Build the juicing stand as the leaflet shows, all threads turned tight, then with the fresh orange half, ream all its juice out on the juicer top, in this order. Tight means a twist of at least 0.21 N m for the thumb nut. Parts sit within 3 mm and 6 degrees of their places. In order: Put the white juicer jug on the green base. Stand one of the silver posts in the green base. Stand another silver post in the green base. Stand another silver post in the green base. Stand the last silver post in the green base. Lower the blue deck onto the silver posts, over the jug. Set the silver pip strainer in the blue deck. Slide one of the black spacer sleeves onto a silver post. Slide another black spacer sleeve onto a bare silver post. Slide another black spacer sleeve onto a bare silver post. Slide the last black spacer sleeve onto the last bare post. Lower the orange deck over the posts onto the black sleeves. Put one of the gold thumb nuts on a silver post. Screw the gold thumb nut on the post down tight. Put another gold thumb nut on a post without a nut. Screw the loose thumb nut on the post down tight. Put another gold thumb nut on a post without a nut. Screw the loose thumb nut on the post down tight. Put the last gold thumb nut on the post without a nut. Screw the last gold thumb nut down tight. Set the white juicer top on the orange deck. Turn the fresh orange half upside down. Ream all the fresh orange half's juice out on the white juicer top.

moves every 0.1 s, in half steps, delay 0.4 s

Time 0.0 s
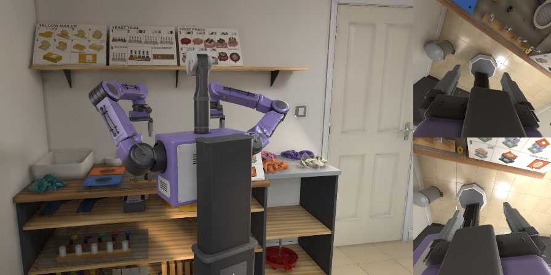C510 R506568644500600500586500551094e586538634 L415570634500600500586500551094e400515551

hold
R500494500 L500494500
R500480500e500482500 L500480500e500482500
R500462500e500462500 L500462500e500464500
R500448498e500448500 L500448500e500448500
R500444498e500446500 L500444498e500446500
R500450498e500450500 L500450498e500448500
R500466500e502462500 L500464500e498460500
L500484500
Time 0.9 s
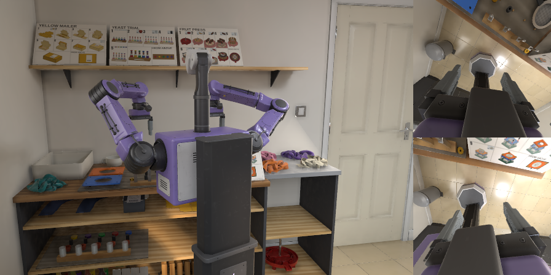C510 R506565645500600500586500551094e586535634 L415567634500600500586500551094e400513551

hold
hold
hold
hold
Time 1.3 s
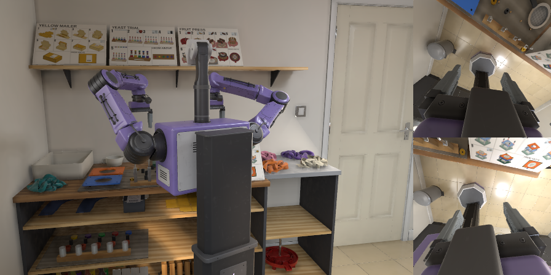C510 R506556644500600500586500551094e586526634 L415558633500600500586500551094e400503551

hold
R498500500498500500500
R497504497494498499500
R496512493486494497500
R495518488476490496500e489490501
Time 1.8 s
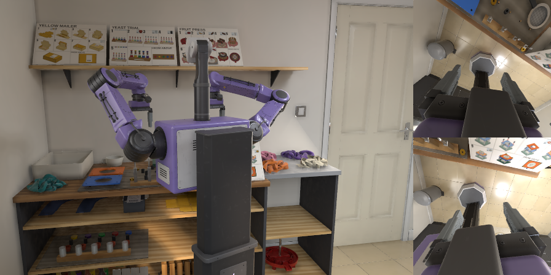C510 R506556644500600500586500551094e586525634 L415558633500600500586500551094e400503551

R492524484468488494500e485482501
R490528481460488496500e482478500
R488530481453488499500e477476501
R485530484446490501500e473474501
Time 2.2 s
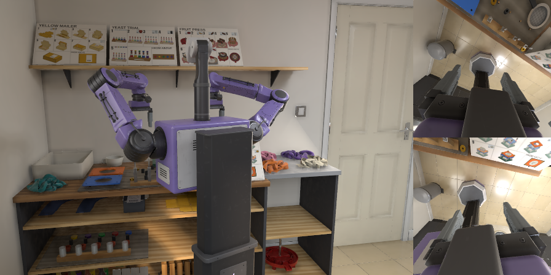C510 R506557643501600495585502553094e585525635 L415558633500600500586500551094e400503551

R482528491443494506500e469470501
R477526501441502512500e465468500
R474522514446510519500e464468495
R473520533450518527500e463466493
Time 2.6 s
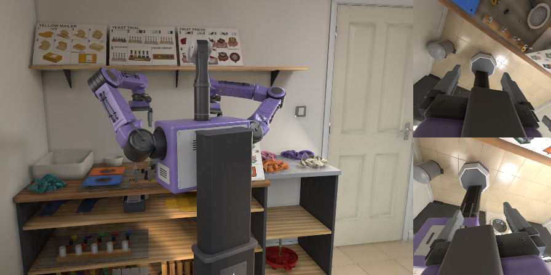C510 R504562640505595470581514557094e582521635 L415558633500600500586500551094e400503551

R476518556461528534500e463464491
R482518580472536538500e462462486
R495520604490542541500e461462484
R514522625507546539500e460460480 L500500500
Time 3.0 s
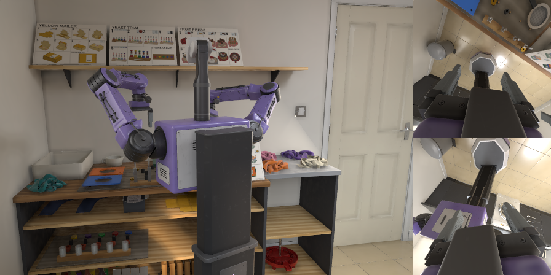C510 R500566640499581442579536549094e576516635 L415558633500600500586500551094e400503551

R537520643524546535500e458460477
R563514654541546527500e457460475
R591506655553540517500e455462472
R621500643563532505500e454462470
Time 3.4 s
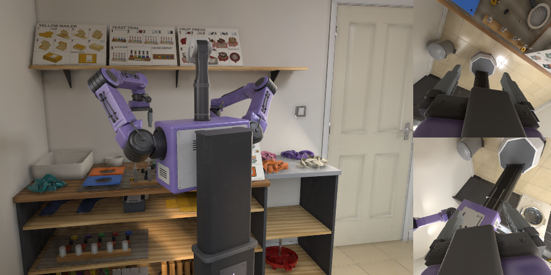C510 R497570656466564431574563522094e569510633 L415558634500600500586500551094e400503551

R650500620565520489500e451466471
R671500590562510474500e450468471
R686500557555498460500e447472472
R690498523543490451500e447476474
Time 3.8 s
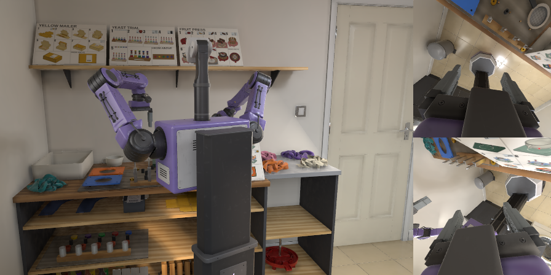C510 R509572682440569460569570519094e562503629 L415558634500600500586500551094e400503551

R690492492530484444500e446480476
R678486470520480443500e448484479
R661476458511480447500e453488482
R637470454505482454500e458492486
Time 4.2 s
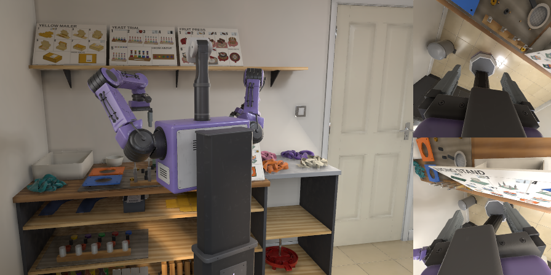C510 R539572698450586492579549538094e554498625 L415558634500600500586500551094e400503551

R612468456501486461500e464494489
R586470460499488469500e469496490
R562476468498492477500e479498495
R538486479498494485500e486500497
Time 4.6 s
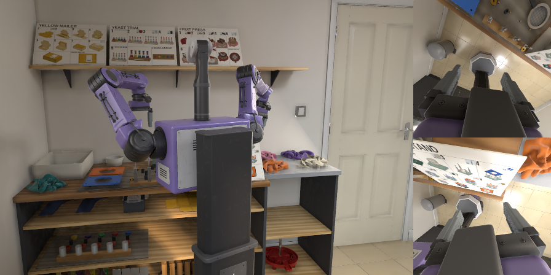C510 R567569695477597501584520550094e545494621 L415558634500600500586500551094e400503551

R519494488e494500500
hold
hold
R499502498498500500500
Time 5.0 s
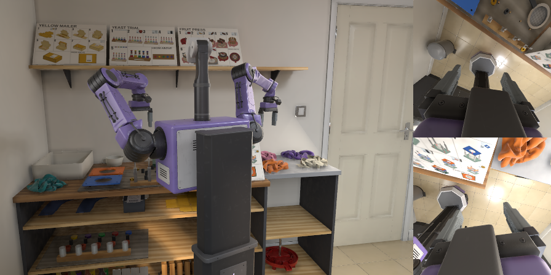C510 R585563688498600501582501557094e540493619 L415558633500600500586500551094e400503551

hold
hold
R500500500 B503500506
B510500517
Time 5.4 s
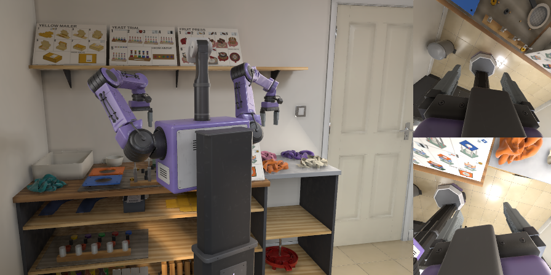C510 R586563687500600501582500558094e539493619 L415558634500600500586500551094e400503551

B518500530
R490500506 L493504504 B525501543
B531502554
R490500505 L491502501 B537502563
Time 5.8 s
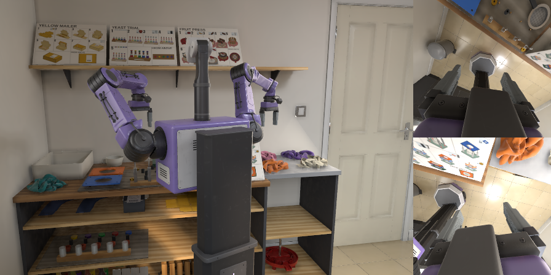C510 R586563687500600500581500558094e538493619 L415557633500600500586500551094e400503551

B541502568
L497500497 B543503574
R498498499 B545503578
R497498498 B546503578
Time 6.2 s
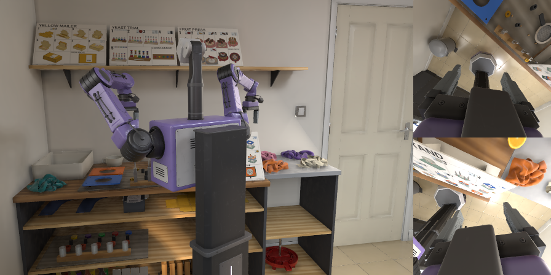C510 R557563708500600500572500569094e523493631 L395558630500600500578500563094e393503547

B545503575
B542503572
B538503564
B532502555
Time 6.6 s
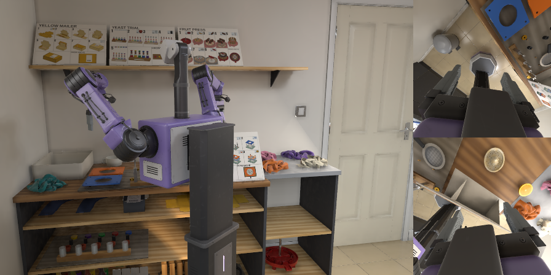C510 R507563731500600500556500583094e492493649 L367558620500600500562500578094e383503538

B526502543
R509498498 L506496500 B520501532
B513501520
R508500501 L505498503 B505501509
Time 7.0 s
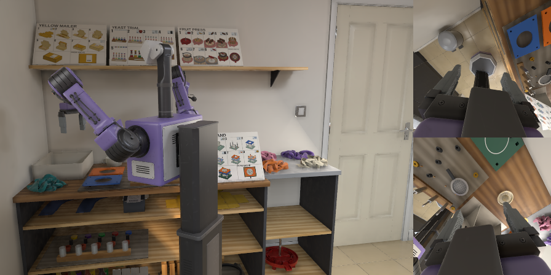C510 R456563743500600500537500593094e458494659 L342558604500600500544500590094e375503528

R508500501 B503501510
B505501521
B510501537
R490500497 L492504496 B513501549
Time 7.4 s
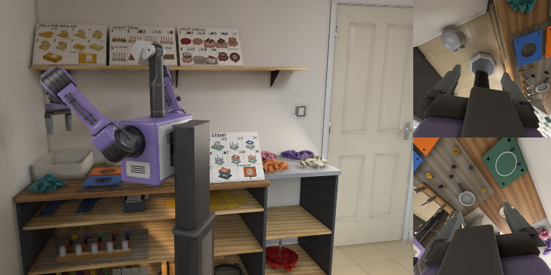C510 R436563744500600500529500596094e441493661 L333558597500600500537500593094e372503523

R485500496 B517502559
L494502494 B519502567
B520502571
B520502571
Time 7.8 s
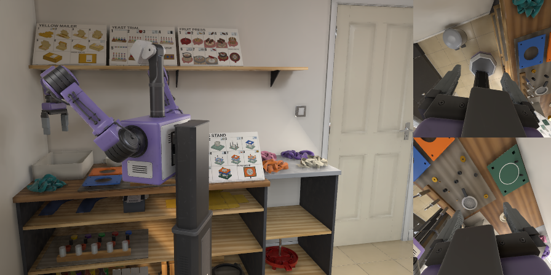C510 R421563743499600500522500598094e433493661 L330557589499600500529500596094e373503519

R502498499 B520502571
B520502568
B518502562
B515501552
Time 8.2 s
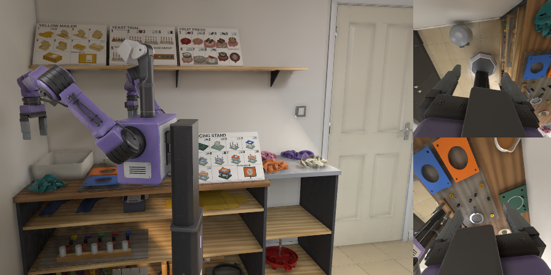C510 R378563734500600500501500600094e409493657 L321558564500600500509500600094e378503505

R504498501 B511501540
R509498505 B507501528
L505498505 B503501515
R507500505 L501498506
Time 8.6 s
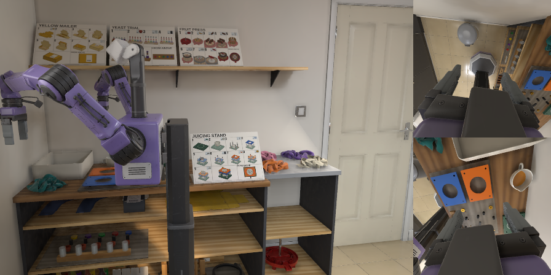C510 R340563717500600500482500598094e385493647 L317558539500600500490500599094e386503492

hold
hold
hold
hold
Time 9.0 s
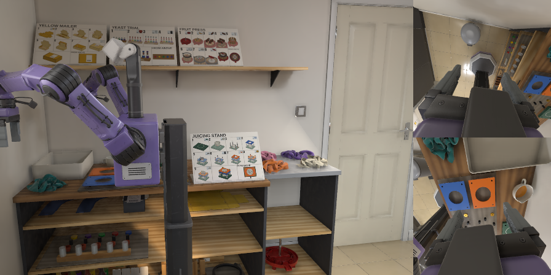C510 R329563710500600500475500597094e376493642 L318558531500600500483500599094e390503487

hold
hold
L502500502
hold
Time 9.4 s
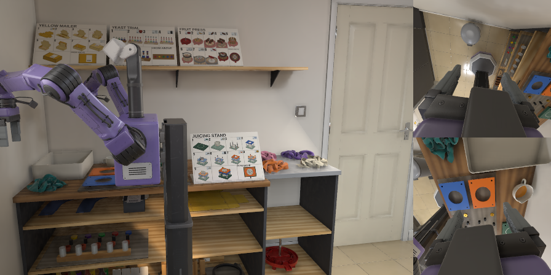C510 R329563710500600500475500597094e376493642 L318558531500600500483500599094e389503488

hold
hold
B500500500 E495500
E477502
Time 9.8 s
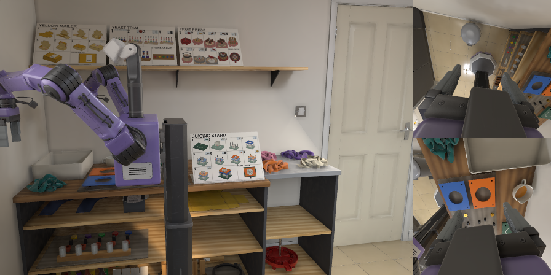C510 R329563710500600500475500597094e376493642 L318558531500600500483500599094e390503488

E446504
E412506
E382508
E362509
E355510
E362509
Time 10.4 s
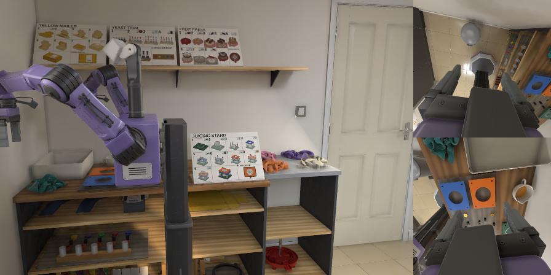C510 R329563710500600500475500597094e376493642 L318558531500600500483500599094e390503487

E383508
E415506
E451504
hold
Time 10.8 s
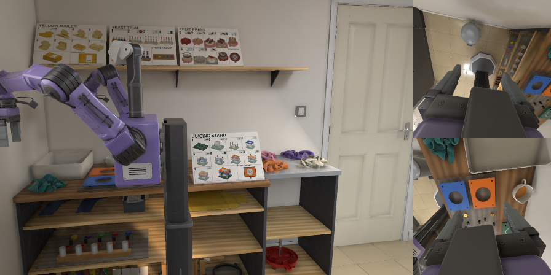C510 R329563710500600500475500597094e376493642 L318558531500600500483500599094e390503487

hold
hold
hold
hold
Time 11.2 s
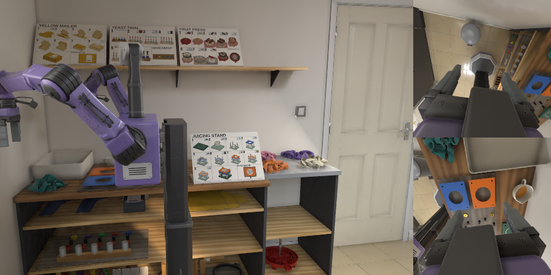C510 R329563710500600500475500597094e376493642 L318558531500600500483500599094e390503487

hold
R502516516500504500496
R504536532500508500487
R508560555500514500500
R508576572500516500479
R510588584500518500500
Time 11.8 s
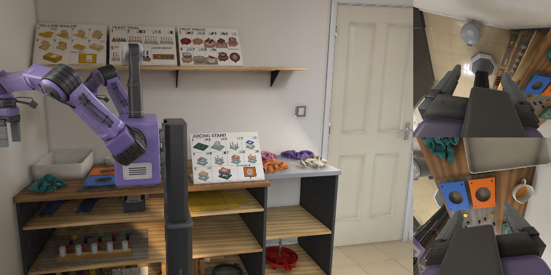C510 R329563710500600500475500597094e376493642 L318558531500600500483500599094e390503487

R513592587500520500478
R513594587502520501500e466554575
R513594587502522501491e468560573
R512594589502522501500e474568576
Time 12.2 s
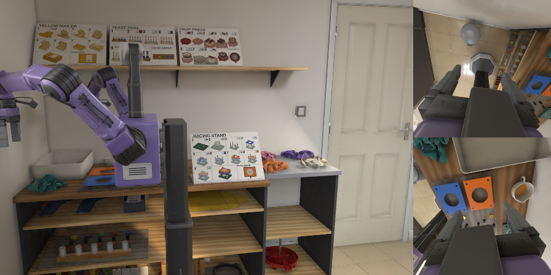C510 R330571718500600500482500598086e372496649 L318558531500600500483500599094e390503487

R512594589502522501492e481572579
R512594589502520501500e488580579
R512594589502520501489
R511590586502520501500
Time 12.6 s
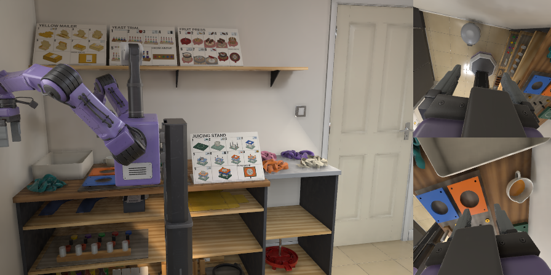C510 R332588733501600499494501600055e367506662 L318558531500600500483500599094e390503487

R509584579502518501500
R509568564504516501500
R507550548504512501500
R502526527
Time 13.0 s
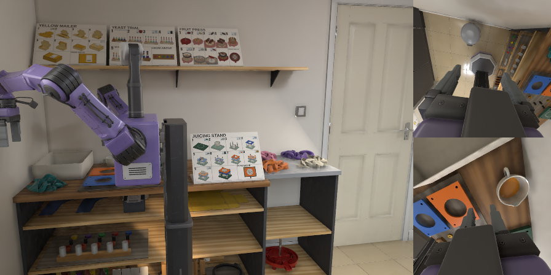C510 R334605749501600499507501600036e364520677 L318558531500600500483500599094e390503487

hold
hold
hold
hold
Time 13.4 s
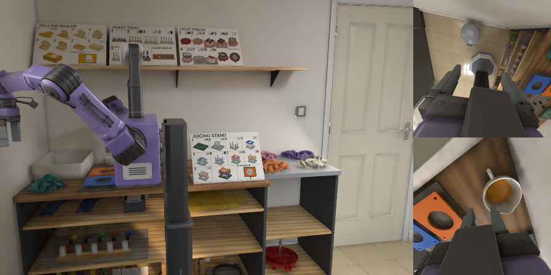C510 R336617760501600499516500599036e366535688 L318558531500600500483500599094e390503487

R500500500
hold
hold
hold
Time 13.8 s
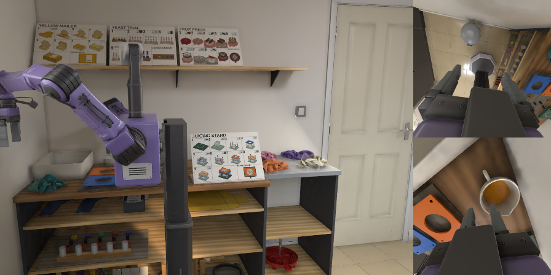C510 R336619762500600500518500598036e366537689 L318558531500600500483500599094e390503487

hold
R496522499499506502500
R494544498499510502500
R494562498499512502500
R496562500
R498556499
R500548500
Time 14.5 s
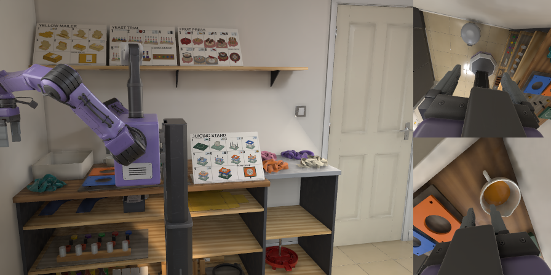C510 R335621762500600500519500598036e366537689 L318558531500600500483500599094e390503488

R500530500500500500500
R500514500
hold
hold
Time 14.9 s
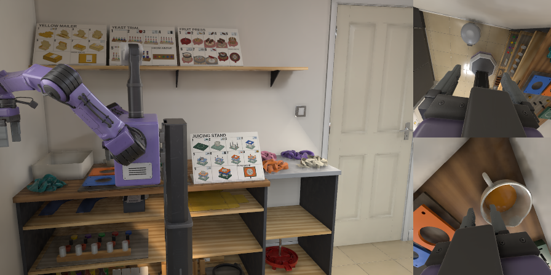C510 R335632762500600500524500597036e366543691 L318558531500600500483500599094e390503487

hold
R501500498500500500464
hold
hold
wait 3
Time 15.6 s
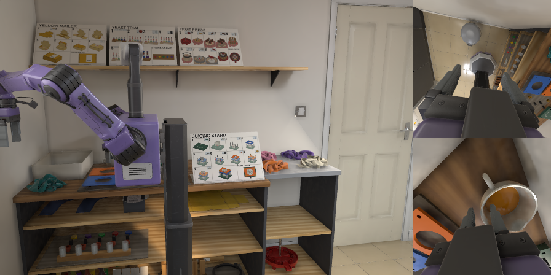C510 R335635762500600500524500597036e366546691 L318558531500600500483500599094e390503488

hold
hold
R500486500
R503462499
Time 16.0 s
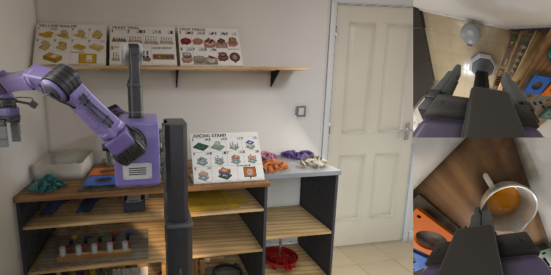C510 R335635762500600500524500597006e366546691 L318558531500600500483500599094e390503488

R514444493500492500500
R536442480500480500500e497428475
R556450469500468500500
R571462464501460498500
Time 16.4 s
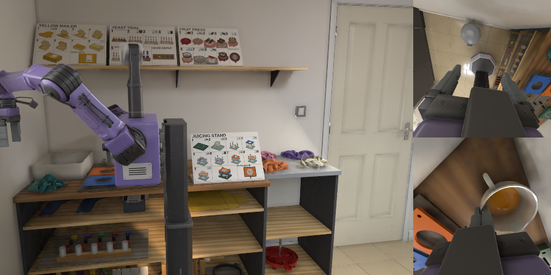C510 R335634762500600499524501597006e366546691 L318558531500600500483500599094e390503488

R569474467501458498500
R558484474501458498500
R542488482500458500500
R529490488500456500500
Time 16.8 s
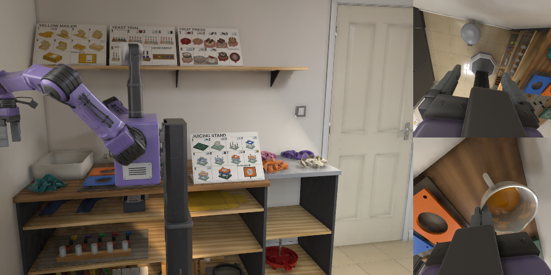C510 R341625758499600499511501599006e366535688 L318558531500600500483500599094e390503488

R525490491500456500500
R523490492501454498500
R522490494501454498500
R522490494501452498500
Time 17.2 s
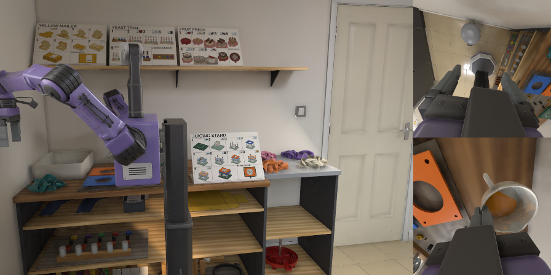C510 R350622754499600500485500599006e368524684 L318558531500600500483500599094e390503488

R522488494500452500500
R522488494500452500500
R521488496502454501500
R522488498502454501500e515486500
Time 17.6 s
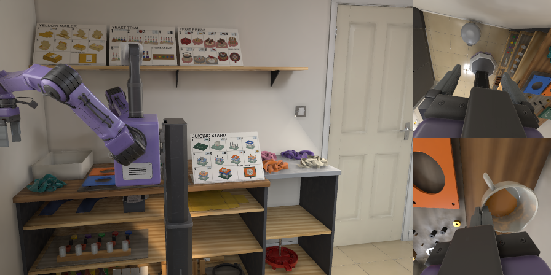C510 R354620753500600499458501591006e372521684 L318558531500600500483500599094e390503488

R522488500500454500500e515488500
R520486504500452500500e506494500
R512486509500452500500e504498501
R502488516502454501500e503504508
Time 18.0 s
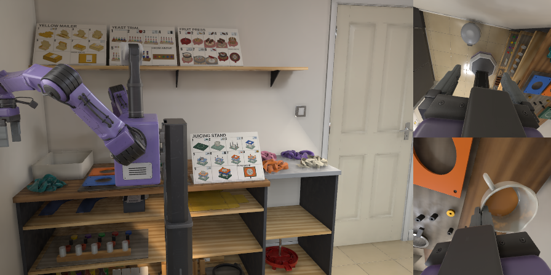C510 R358619752500600500433500574006e375517685 L318558531500600500483500599094e390503488

R494490521502454501500e507510514
R487492523502454501500
R488494519500462500500
hold
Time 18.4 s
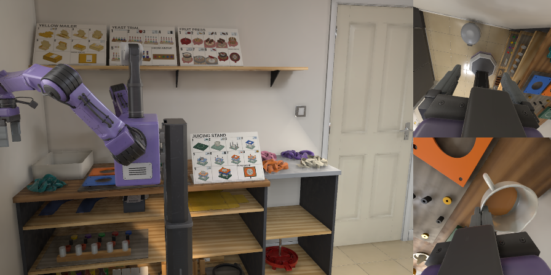C510 R361617753501600499414501551006e377516684 L318558531500600500483500599094e390503488

R499498504499492502500
hold
hold
hold
